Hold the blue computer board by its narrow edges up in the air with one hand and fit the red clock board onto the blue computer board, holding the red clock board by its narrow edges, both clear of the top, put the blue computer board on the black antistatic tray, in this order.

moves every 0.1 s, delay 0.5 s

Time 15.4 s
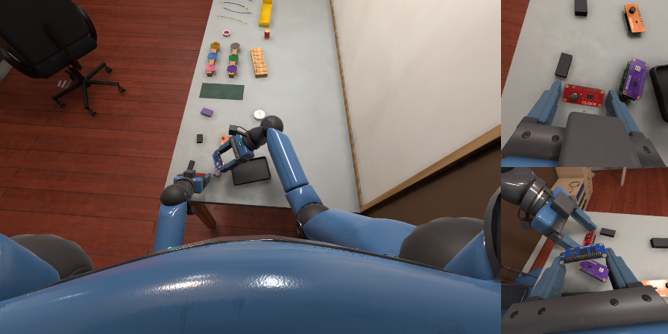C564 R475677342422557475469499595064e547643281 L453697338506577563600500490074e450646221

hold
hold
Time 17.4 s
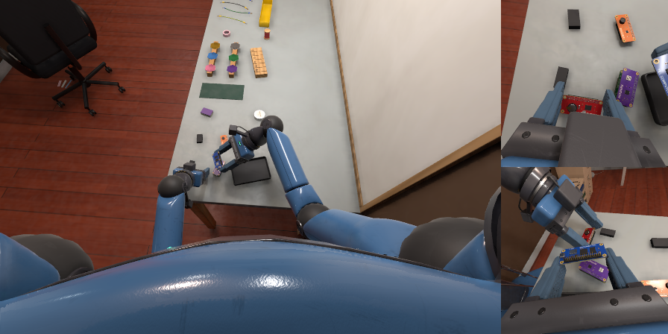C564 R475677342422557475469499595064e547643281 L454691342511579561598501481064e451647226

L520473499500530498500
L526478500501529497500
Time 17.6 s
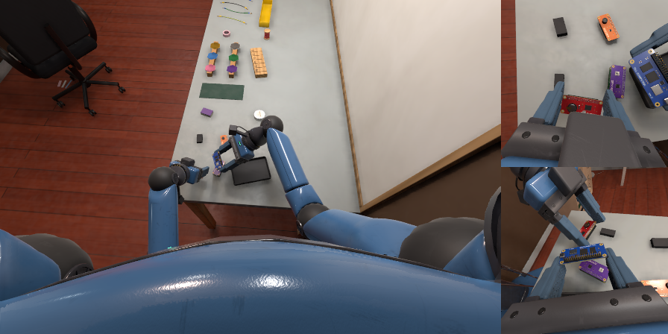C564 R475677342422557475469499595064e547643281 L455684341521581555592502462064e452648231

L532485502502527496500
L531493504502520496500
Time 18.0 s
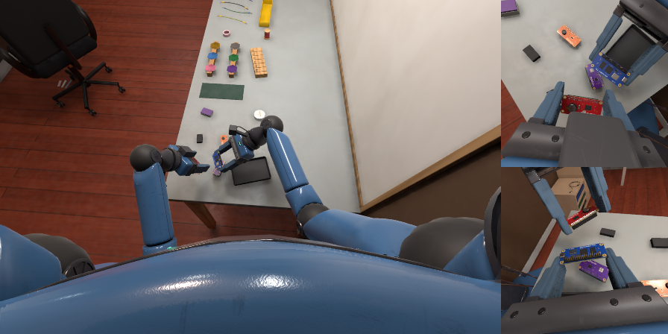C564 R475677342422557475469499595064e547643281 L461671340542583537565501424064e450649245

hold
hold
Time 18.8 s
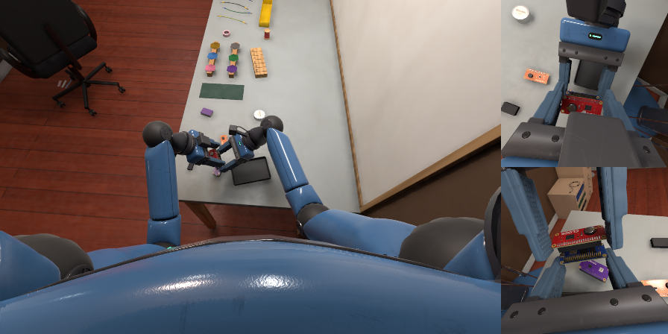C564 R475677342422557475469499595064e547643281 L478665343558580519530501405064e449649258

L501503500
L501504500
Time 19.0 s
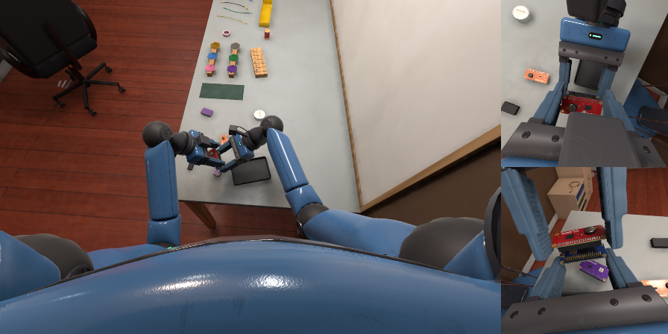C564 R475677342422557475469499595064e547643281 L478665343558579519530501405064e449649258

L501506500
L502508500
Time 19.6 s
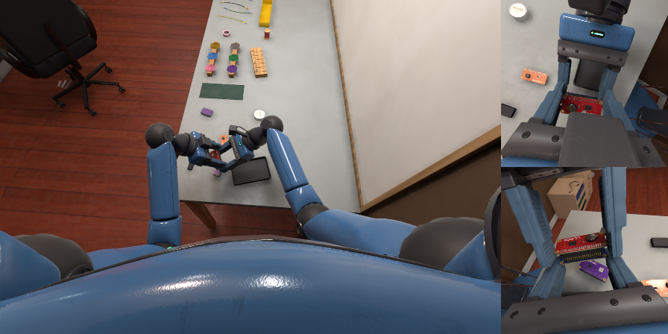C564 R475677342422558475469500595064e547643281 L479668343558579518530500405064e449649257

L504517502
L504517502
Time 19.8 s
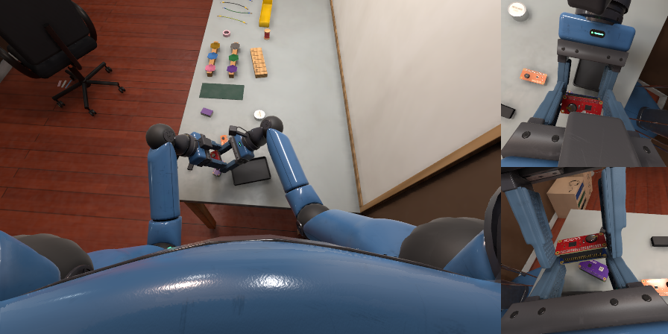C564 R475678342423558475469500595064e547643281 L479669343559579518530500405064e449649257

hold
L503513501
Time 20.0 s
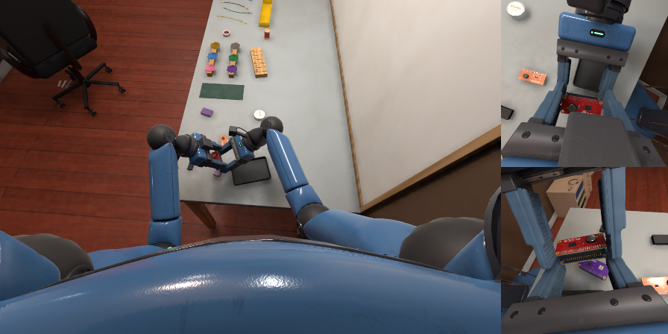C564 R476679342423559475470500595064e547643281 L479670343559579518530499405064e449649257

hold
hold
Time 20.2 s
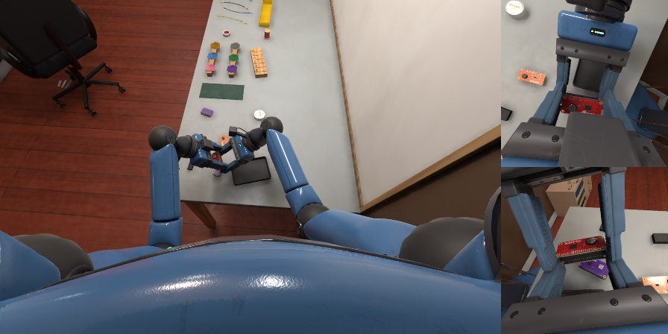C564 R476680342423559476470500595064e547643281 L479671343559579518530500404064e449649256

L501507501
L500501501500499502500
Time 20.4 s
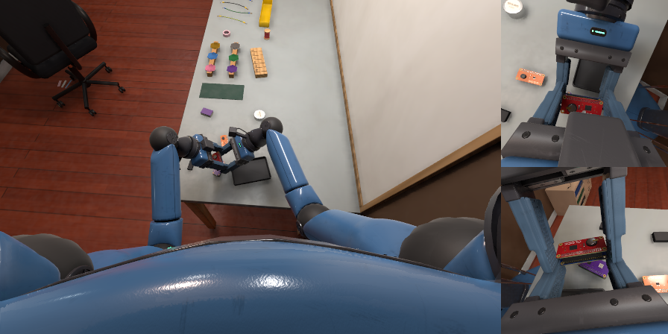C564 R476680342424560476470500595064e547643281 L480672343559579518530499404064e449649256

L500496501500499503500
L499494500500500502510
L500496500500500501507
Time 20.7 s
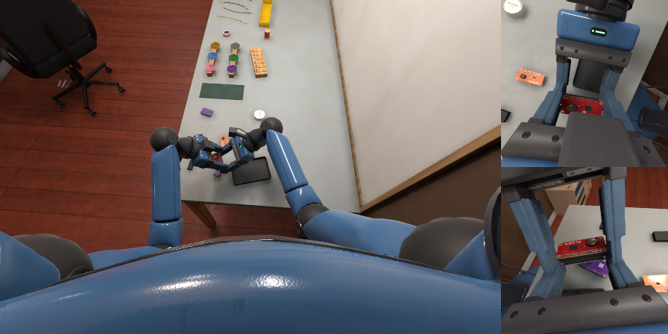C564 R476680342424560476470500595064e547643281 L480673343559579518530500405064e449649256

L500499500
hold
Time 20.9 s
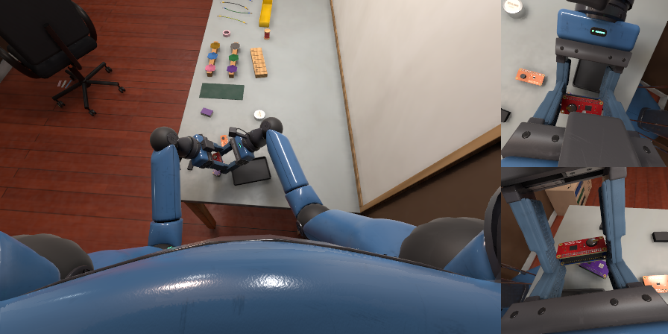C564 R476680342423560476470500595064e547643281 L480672343559579518530500405064e449649256

hold
hold
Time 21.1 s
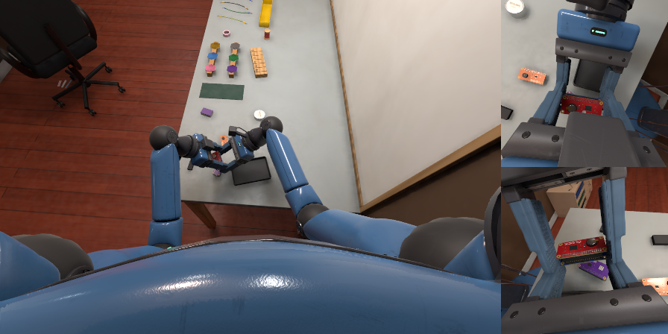C564 R475678342423558475469500595064e547643281 L479671343557580518530500405064e450649257

hold
hold
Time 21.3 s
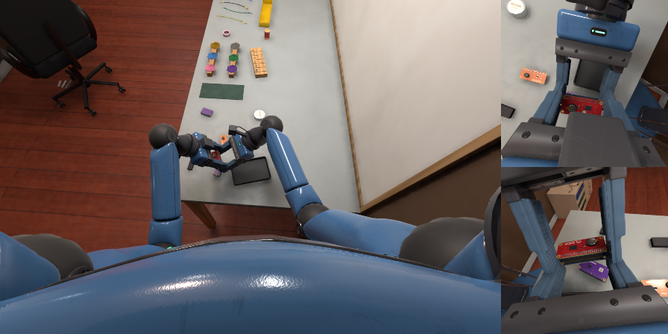C564 R475677342422558475469500595064e547643281 L479670343557580518530500405064e449649257

L501498500501500495500
L501496500501500491479
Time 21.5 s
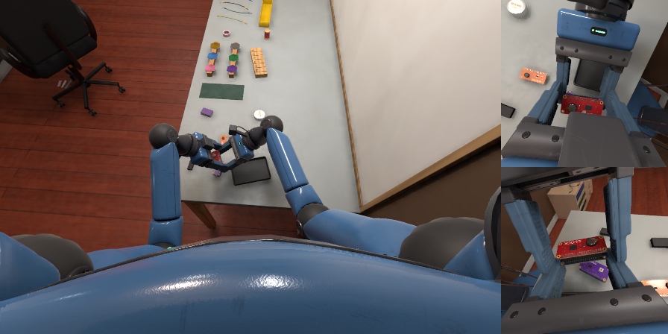C564 R475677342422557475469500595064e547643281 L479670343556581518530500405071e449649257

L500496500501500494500
hold
hold
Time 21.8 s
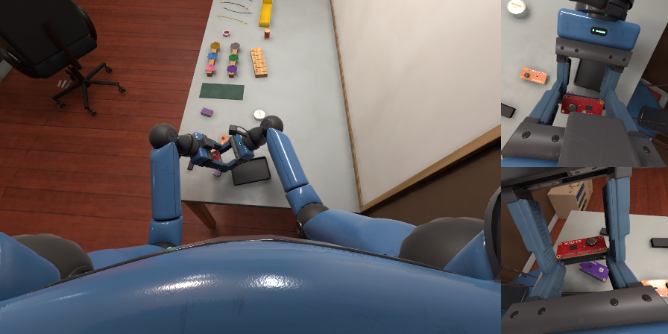C564 R475677342422557475469500595064e547643281 L479670343556581518530501405071e450649257

L500500500
hold
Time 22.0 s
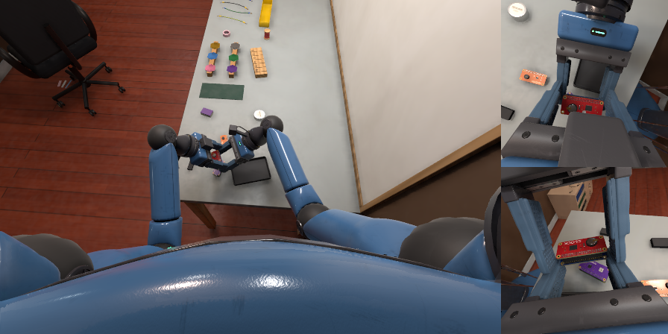C564 R475677342422557475469500595064e547643281 L479669343560578519530500405071e449649257

hold
L500500500499500503500
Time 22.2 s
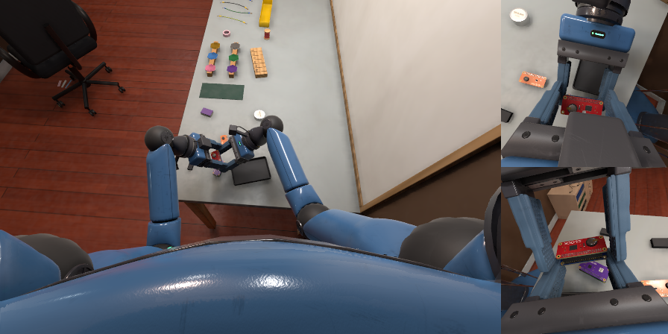C564 R475677342422557475469499595064e547643281 L479669343563575519530499405066e449649256

L500500501497500506500
L500499501498500505500
L500498500
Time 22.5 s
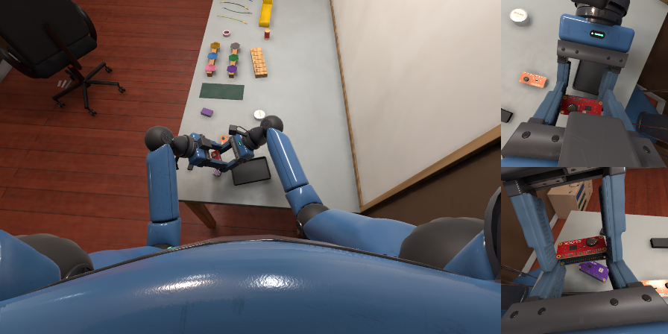C564 R475677342422557475469499595064e547643281 L479669343563575519530499405064e449649256

hold
hold
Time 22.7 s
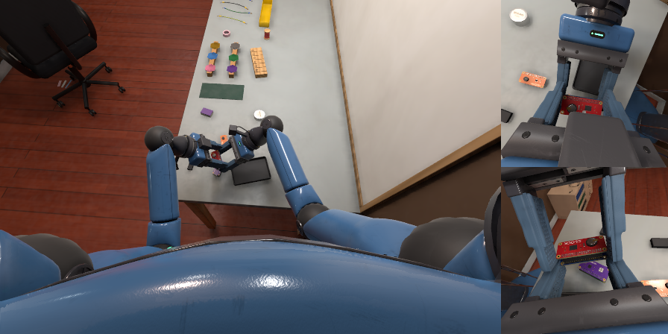C564 R475677342422557475469499595064e547643281 L479669343562576519530499405064e449649256

hold
R500501500500500500510 L500500500
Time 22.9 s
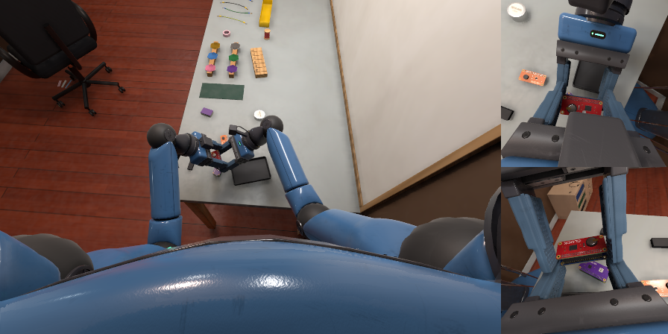C564 R475677342422557475469500595064e547643281 L479669344559579517530499405064e449649258

R500501500500500500507
L500500500
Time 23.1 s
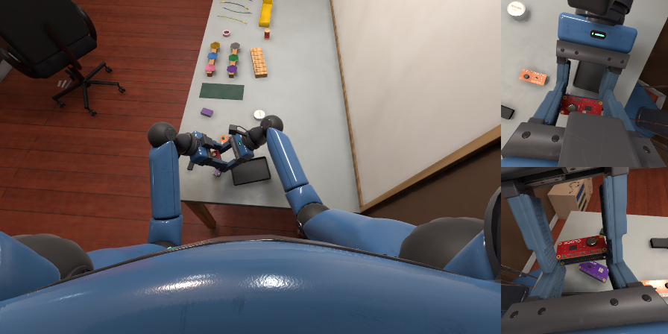C564 R475677342422557475469500595064e547643281 L479669343558580517530499405064e449648258

hold
hold
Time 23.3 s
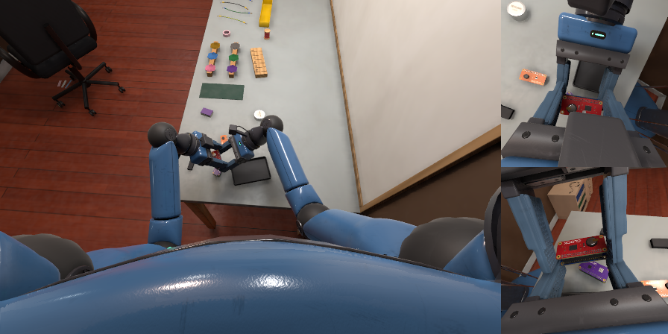C564 R475677342422557475469500595064e547643281 L479668344558580517530499405064e449648258

R500501499499501500500
R500502499498501500479
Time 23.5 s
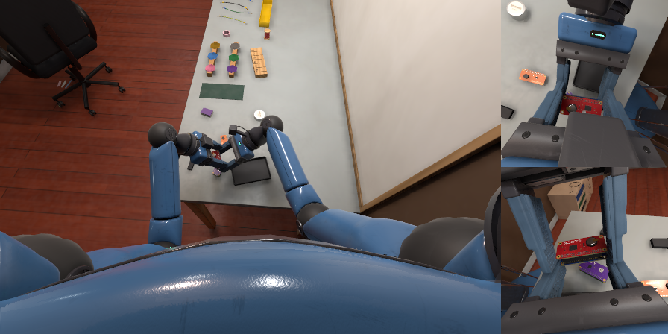C564 R475677342422557475469500595064e547643281 L479669344558580517530499405064e449648258

R500502500
hold
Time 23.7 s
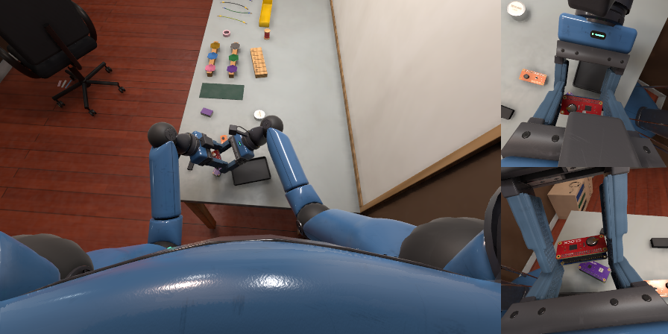C564 R475677342422557475469500595071e547643281 L479669344558580517530499405064e449648258

hold
hold
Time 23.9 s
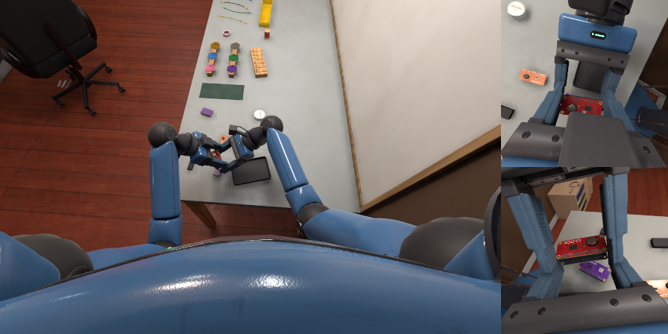C564 R475677342422557475469500595071e547643281 L479669344558579517530499405064e449648258

hold
hold
